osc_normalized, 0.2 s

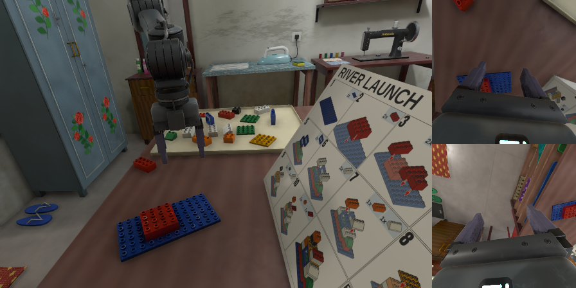R 280 -146 213, 0 0 -100, 0 100 0, 94. L 324 248 92, 0 0 -100, 20 98 0, 75. Base. Camera 809 172 351, -85 28 -45, 35 93 -9

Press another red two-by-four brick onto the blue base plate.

[0.000, 0.000, 0.000, 0.000, 0.000, 0.000, -1.00, -0.247, 0.168, -0.010, 0.000, 0.004, -0.148, -0.60, 0.000, 0.000, 0.000]
